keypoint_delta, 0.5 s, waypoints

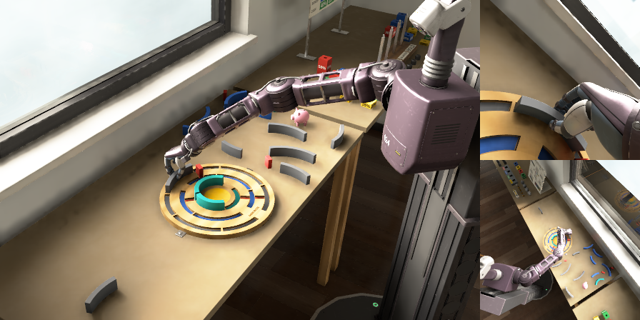R -170 1007 1382, -2 100 0, -85 -2 53, 9, tips 12 26 104, 20 47 106, 5 48 105, -9 33 53, -16 30 50. Base. Camera 1847, 2 56 82, 100 -3 0

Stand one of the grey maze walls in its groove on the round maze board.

R500480500513501493488501508t500491500i500510500m500509500r500500500l501500500 B500500500
